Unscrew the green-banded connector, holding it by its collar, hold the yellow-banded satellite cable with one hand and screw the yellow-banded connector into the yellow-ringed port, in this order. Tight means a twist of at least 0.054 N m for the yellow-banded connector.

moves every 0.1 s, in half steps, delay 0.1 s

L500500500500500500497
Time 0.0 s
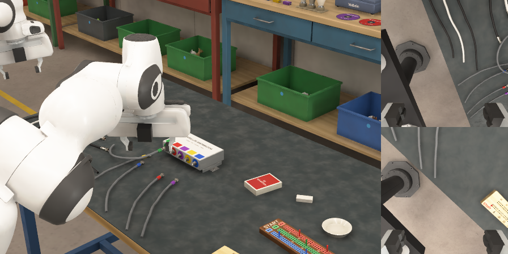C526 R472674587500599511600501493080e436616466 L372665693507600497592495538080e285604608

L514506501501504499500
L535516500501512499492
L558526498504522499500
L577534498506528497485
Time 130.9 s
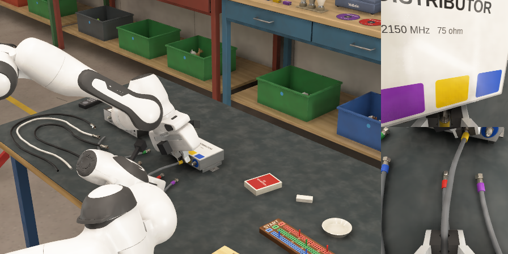C526 R462731645541560568586500449006e463677500 L491731674540591487561463430011e370641641

hold
L500502500512502510500
L500504500533502530500
L500504500552500545500
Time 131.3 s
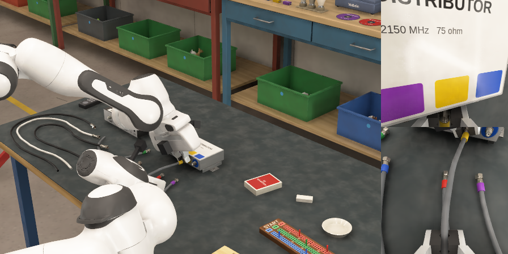C526 R462731645541560568586500449006e463677499 L491731674534594493563472427011e372642636

L499506501561502552500
L499504501560502551500
L498504504552502545510
L498504504535500530500
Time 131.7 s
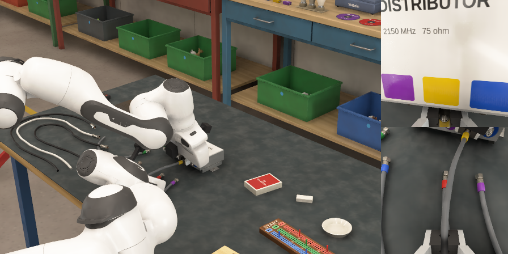C526 R462731645541561568586500449006e463677500 L490731675496593536563530428011e380658625

L500504503516500512500
hold
L500500500
L501502499485502489500
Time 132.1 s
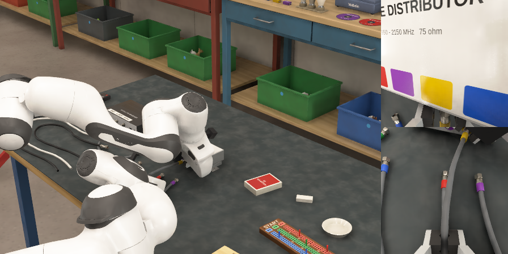C526 R462731645541560568586500448006e463677499 L490731675488588547559544433020e381663624

L503502497469500475500
L501500499454500461500
L502500496444500451500
L500498500444500451500e464436549
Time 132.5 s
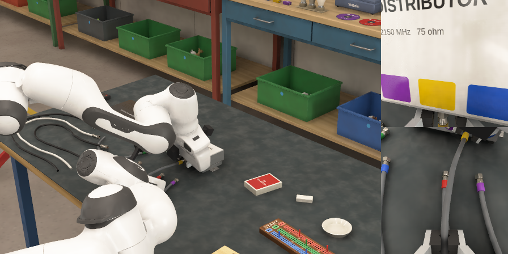C526 R462731645541560568586500448006e463677500 L491732674508597522565512425021e376648630

L501498499450500457500
L501496499460500466500
L500496503473498476486
L501498499485500487500
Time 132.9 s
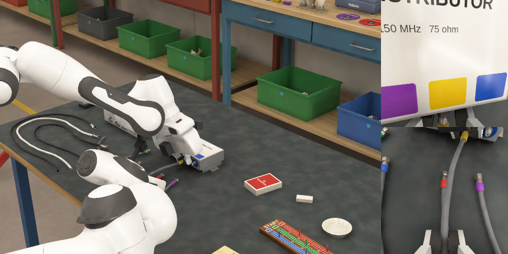C526 R462731645541560568586500449006e463677500 L491731674537592490562468428021e370641640

hold
L500498503
hold
hold
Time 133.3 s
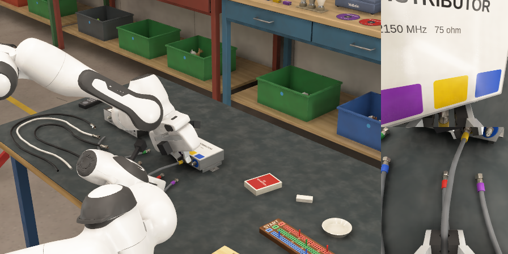C526 R462731645541560568586500449006e463677500 L491731674540591486560463430012e370641641

hold
L500500500512500510500
L499502501533500530500
L500504500552500545500
